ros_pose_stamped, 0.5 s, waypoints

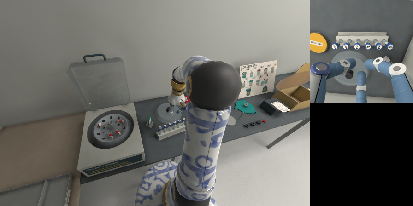R 445 -116 215, -1 0 -100, 40 92 -1, 17, tips 0 -19 145, 13 7 144, -13 8 144. Base. Camera 18 128 770, 68 -20 -71, -28 -96 0
pose: {position: {x: 0.4446, y: -0.1158, z: 0.2151}, orientation: {x: -0.203, y: -0.979, z: 0.002, w: 0.002}}
gripper: {position: 0.0169}
thumb: {thumb_x: 0.0000, thumb_y: -0.0192, thumb_z: 0.1450}
index: {index_x: 0.0131, index_y: 0.0075, index_z: 0.1440}
middle: {middle_x: -0.0131, middle_y: 0.0075, middle_z: 0.1440}
base: {forward: 0.0000, left: 0.0000, turn_left: 0.000}

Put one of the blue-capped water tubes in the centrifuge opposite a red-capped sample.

pose: {position: {x: 0.4454, y: -0.1314, z: 0.2031}, orientation: {x: -0.186, y: -0.983, z: 0.004, w: 0.003}}
gripper: {position: 0.0278}
thumb: {thumb_x: 0.0000, thumb_y: -0.0225, thumb_z: 0.1467}
index: {index_x: 0.0188, index_y: 0.0111, index_z: 0.1464}
middle: {middle_x: -0.0188, middle_y: 0.0112, middle_z: 0.1464}
base: {forward: 0.0000, left: -0.0001, turn_left: 0.000}
